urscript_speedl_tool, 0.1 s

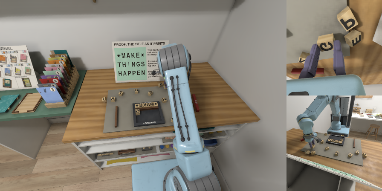R 161 559 653, 0 100 0, -12 0 99, 29. Camera 620, 0 72 69, 100 0 0

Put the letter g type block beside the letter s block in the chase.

speedl(in_tool([0.151, -0.148, -0.052, 0.00, 0.00, 0.00]), a=5)
rq_move(255)
